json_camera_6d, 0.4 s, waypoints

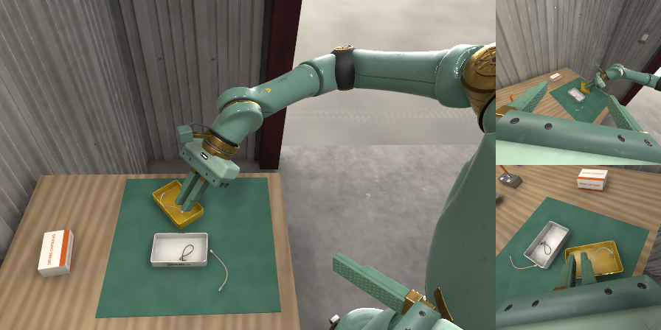R -124 73 730, -52 82 22, -68 -56 47, 11. L 51 128 336, -66 -34 67, 74 -44 50, 110. Camera 633, 3 -67 -74
{"right": {"position": [-0.124, 0.073, 0.730], "rotation": [-0.513, -0.098, -0.853, -0.680, -0.560, 0.474], "gripper": 0.011}, "left": {"position": [0.051, 0.128, 0.336], "rotation": [-0.125, -0.828, -0.546, 0.743, -0.442, 0.502], "gripper": 0.110}}

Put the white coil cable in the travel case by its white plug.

{"right": {"position": [-0.091, 0.011, 0.705], "rotation": [-0.511, -0.095, -0.855, -0.684, -0.557, 0.471], "gripper": 0.077}, "left": {"position": [0.051, 0.128, 0.336], "rotation": [-0.124, -0.829, -0.546, 0.743, -0.442, 0.502], "gripper": 0.110}}
